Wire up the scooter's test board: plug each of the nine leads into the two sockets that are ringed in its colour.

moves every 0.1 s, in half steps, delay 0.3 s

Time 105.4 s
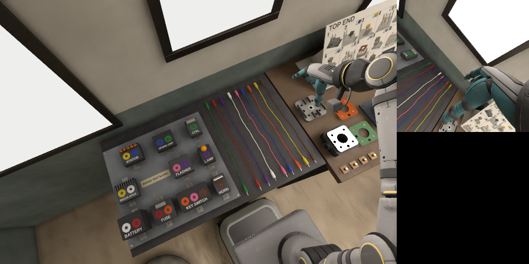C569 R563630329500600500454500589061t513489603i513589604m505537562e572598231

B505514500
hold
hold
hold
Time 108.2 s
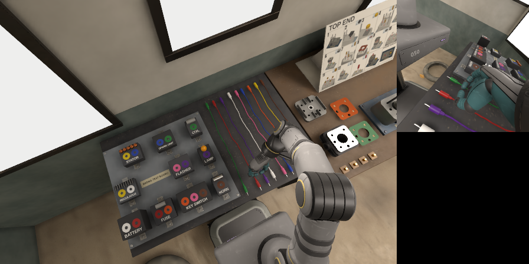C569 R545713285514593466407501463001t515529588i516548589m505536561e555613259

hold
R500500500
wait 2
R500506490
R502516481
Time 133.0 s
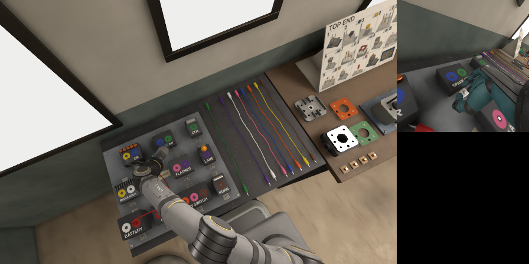C569 R447713309471593524564500577009t514524591i515555591m505536562e501632235

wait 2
R486500489500496500500
R469502476500490500500
R445506458500484500500
R430510447500480500500
R433522450500480500500
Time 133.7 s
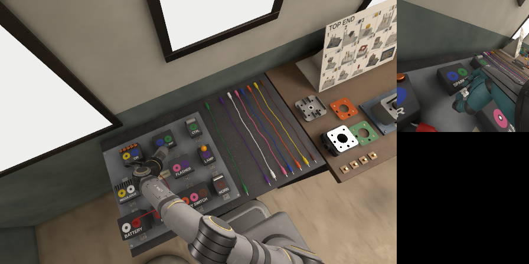C569 R445713308471593523563500578009t514524591i515555591m505536562e501632235

R447534460500484500500
R469544478
R486544489
R495534497500498502500
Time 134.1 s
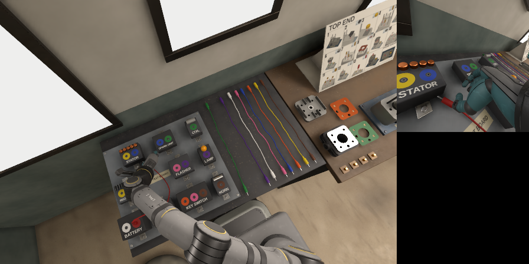C569 R435716300469593520555500584009t514524591i515555591m505536562e498636233

R500522500
hold
hold
hold
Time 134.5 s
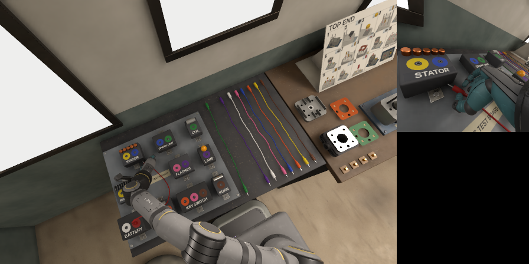C569 R432722298468593520552500585009t514524591i515555591m505536562e496641232

hold
R500500502
R500502502
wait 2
R502502502t500502500i500498500
Rt500504500i500495500
hold
Ri501495500
Rt500502500i501495500
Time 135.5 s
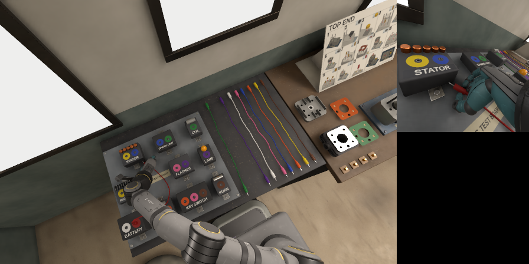C569 R432723298468593520552500585009t514524590i515555591m505536562e495642232

hold
Rt500499499i500499499
Rt500503498i500497498m500500498
Rt501506497i501494496m500500497
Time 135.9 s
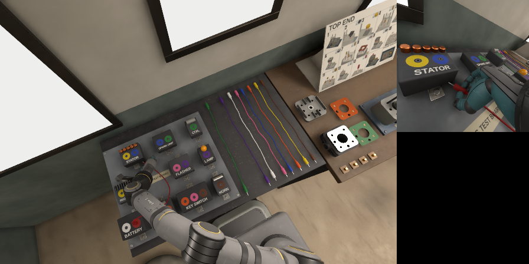C569 R432724298468593520552500585003t515527590i515549592m505536562e495642232

hold
Rt500506498i501494498m500500497
R502492500t500504499i500497499m500500497
R502484500t500503500i500498500
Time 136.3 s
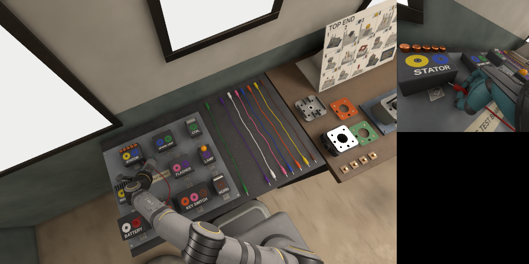C569 R432724298468593520552500585002t515528589i515548591m505536561e495642232

R500472500m500500497
R500462502
R500460502
R502462502t501504498i501495498m500501499
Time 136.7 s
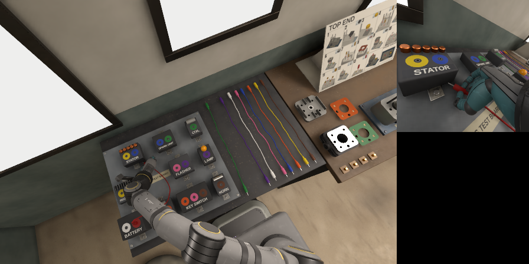C569 R432723298468593520552500585002t515528590i515548591m505536557e495641232

R502472502
hold
hold
hold
